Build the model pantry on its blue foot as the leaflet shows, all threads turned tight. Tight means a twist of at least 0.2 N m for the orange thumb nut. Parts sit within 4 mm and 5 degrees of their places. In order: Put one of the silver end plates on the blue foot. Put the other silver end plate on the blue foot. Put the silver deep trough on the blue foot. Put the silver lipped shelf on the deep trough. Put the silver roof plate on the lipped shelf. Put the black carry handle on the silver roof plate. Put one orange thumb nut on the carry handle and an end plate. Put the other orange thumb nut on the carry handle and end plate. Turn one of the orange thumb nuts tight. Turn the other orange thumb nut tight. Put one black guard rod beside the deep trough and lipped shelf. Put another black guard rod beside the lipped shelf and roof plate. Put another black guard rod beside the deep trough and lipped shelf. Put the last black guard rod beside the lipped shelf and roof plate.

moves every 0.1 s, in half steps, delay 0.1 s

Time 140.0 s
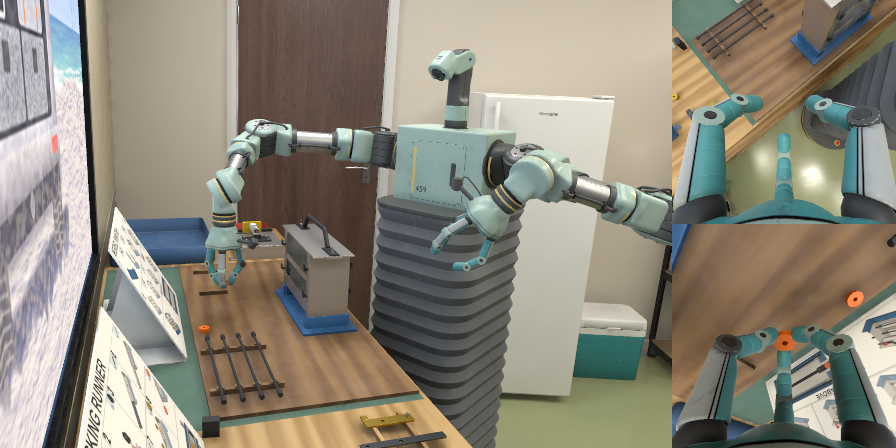C513 R433625608500600500416500446019t500484646i516509646m484509646e448538672 L561580542439575524497467594056t500536646i531482646m469482647e665555531

R501430504500482498500e502464501 L499486443489522486500
R500390502499470496500 L494480407480536478500t500496500i496502500m504502500
R500368502501464496500 L493476386472546470500t500496500i496502500m504503500
R500356502501458496500 L491472375466552463500t500498499m503502499
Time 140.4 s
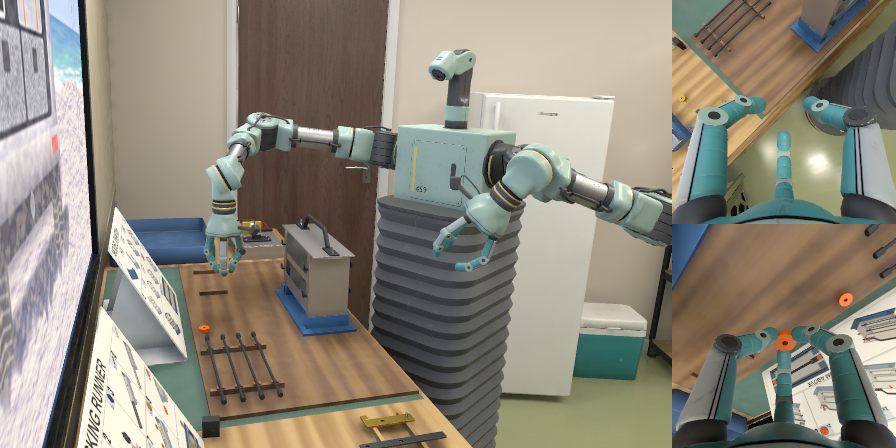C513 R433614608501600499422500437019t500484646i516509646m484509646e449533673 L561579532448581526507473596048t500532646i527484646m472484646e659555528

R502350501499456496500 L492470370461554456500t500489497i486508495m514508495
R505350503499448494500 L492470372455552451500t500497500i496503499m504502499
R511356504498438492500 L491470377453546450500t500489497i487508495m513508495
R521378501498422492500 L492472389453538451500t500504502i506497503m494497503
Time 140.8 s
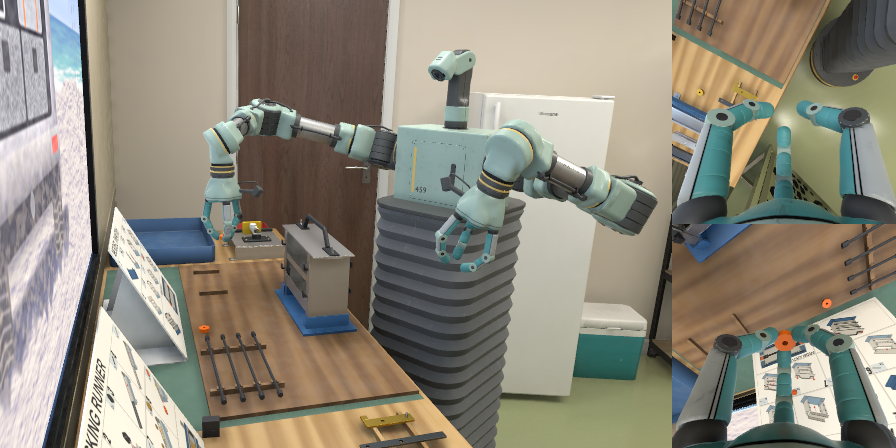C513 R434591608504600500441502420019t500484646i516509646m485509646e450523676 L561576511476595519530489595030t500525645i519489644m481489644e640548521

R533408500496408491500i489494494 L494476407459528458500e402430493
R541438498496398491500 L498482439470518470500e436448499
R545458498494394491500 L502488467
R547472497494392491500
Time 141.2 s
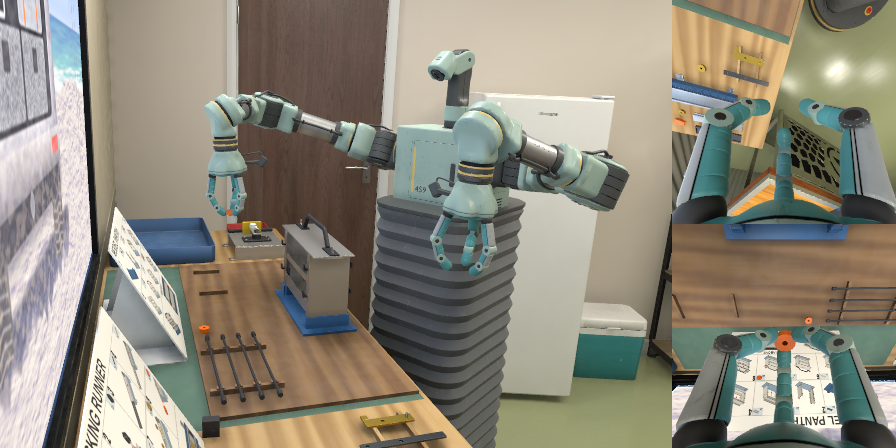C513 R437577608508600500479502402019t500484646i516509646m484509646e451518676 L560573497497600503543498590039t500528646i523487647m477487646e624537519

R549480497492392492500
R550486496490392492500
R549490497490392492500
R549492499490392492500
